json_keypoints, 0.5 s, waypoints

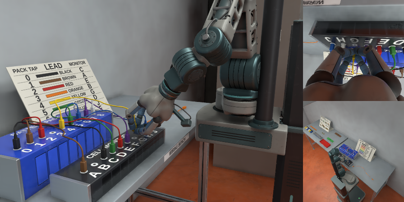R 278 360 93, 65 -11 -76, 58 71 39, 5, tips 0 -6 157, 10 0 158, 0 18 155, -16 0 155. Base. Camera -119 1043 360, 45 -87 -23, -89 -46 -1
{"arm": {"points": [200.5, 372.9, 183.9, 270.9, 351.0, 88.4, 285.2, 368.5, 98.1], "thumb": [0.0, -5.8, 156.5], "index": [10.2, 0.0, 157.6], "middle": [0.0, 17.8, 155.2], "ring": [-16.3, 0.0, 155.1]}, "base": [0.0, 0.0, 0.000]}

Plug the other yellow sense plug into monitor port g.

{"arm": {"points": [202.2, 373.0, 171.9, 272.8, 352.8, 76.5, 284.5, 367.0, 84.2], "thumb": [0.0, 15.0, 142.7], "index": [-22.8, 0.0, 132.6], "middle": [1.0, -10.3, 137.2], "ring": [10.8, 1.0, 138.0]}, "base": [0.0, 0.1, 0.000]}
